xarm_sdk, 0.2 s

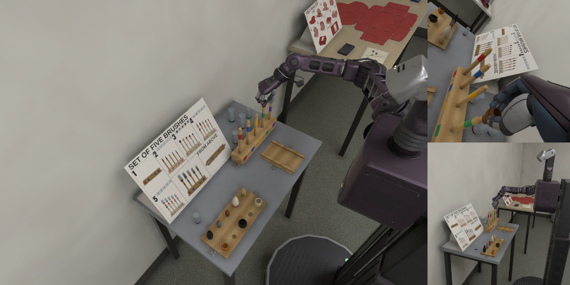R 509 -319 214, 14 -1 -99, 57 82 7, 12, tips 13 26 104, 20 48 105, 4 53 106, -9 36 47, -18 35 42. Base. Camera 158 522 1058, 38 -50 -77, -84 -54 -7
arm.set_servo_cartesian([509.5, -318.8, 214.5, 175.9, 6.6, 144.8])
arm.set_gripper_position(122)
arm.move_thumb(13.3, 26.0, 103.9)
arm.move_index(20.3, 47.7, 104.8)
arm.move_middle(4.2, 52.8, 105.6)
arm.move_ring(-8.7, 36.4, 46.7)
arm.move_little(-18.4, 35.2, 42.3)
base.move(0.0, 0.0, 0.0)

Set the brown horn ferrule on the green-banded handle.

arm.set_servo_cartesian([508.4, -318.3, 207.0, 175.6, 7.2, 144.8])
arm.set_gripper_position(1)
arm.move_thumb(14.2, 48.4, 95.1)
arm.move_index(18.6, 40.2, 102.0)
arm.move_middle(4.2, 36.9, 96.8)
arm.move_ring(-8.8, 36.6, 46.7)
arm.move_little(-17.9, 34.8, 42.6)
base.move(0.1, 0.1, 0.0)
